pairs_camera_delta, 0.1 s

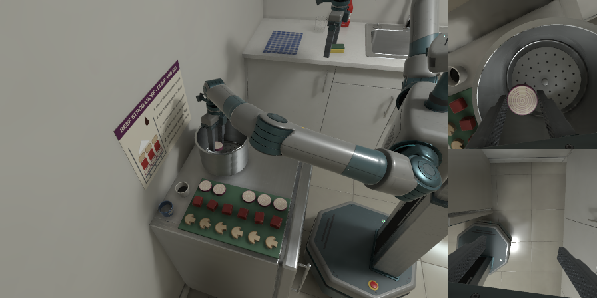R 486 -462 1197, 9 68 72, 48 -67 57, 128. L -32 -20 1128, 1 77 64, 56 -53 64, 53. Base. Camera 939, -9 -68 -73

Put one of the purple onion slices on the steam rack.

R: position x=+0 y=+0 z=+0 rotation rx=+0.1 ry=+0.0 rz=+0.0 | L: position x=+0 y=+50 z=+42 rotation rx=+0.1 ry=+0.0 rz=+0.0 grip=-1 | base forward=+0 left=+0 turn_left=+0.0
